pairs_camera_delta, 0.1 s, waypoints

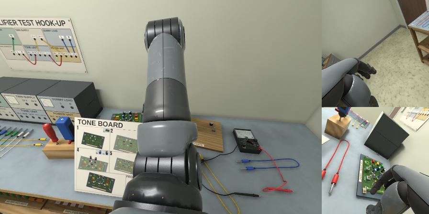R -62 51 817, -6 81 58, -93 -26 26, 11, tips 17 27 123, 25 65 125, 6 44 75, -13 40 67. L -531 338 -87, 0 81 58, 99 7 -10, 96, tips 17 13 122, 29 -106 123, 6 -107 125, -18 -107 121. Base. Head -83 35. Camera 608, 0 -81 -58

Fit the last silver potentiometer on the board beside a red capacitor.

R: position x=+53 y=+2 z=-5 rotation rx=-0.2 ry=+0.3 rz=+0.0 grip=+1 thumb thumb_x=+0 thumb_y=-1 thumb_z=+1 middle middle_x=+0 middle_y=+0 middle_z=-1 ring ring_x=+0 ring_y=+0 ring_z=+0 | L: position x=+0 y=+0 z=+0 | base forward=+0 left=+0 turn_left=+0.0 | head pan=+1.0 tilt=+0.0
